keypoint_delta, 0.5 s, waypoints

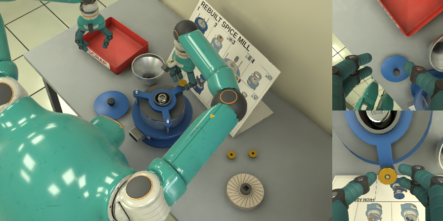R 68 1210 961, 0 100 0, -60 0 80, 33, tips 0 -26 145, 12 24 146, -12 24 147. L -235 1179 1095, -1 100 1, 100 1 7, 48, tips 0 33 146, 12 -32 146, -12 -32 146. Base. Camera 1382, 1 82 57, 100 -1 0

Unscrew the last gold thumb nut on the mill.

R499500499443501491556501510t500500500i500500500m500500500 L500500500505500500496500499t500500500i500500500m500500500 B500500500
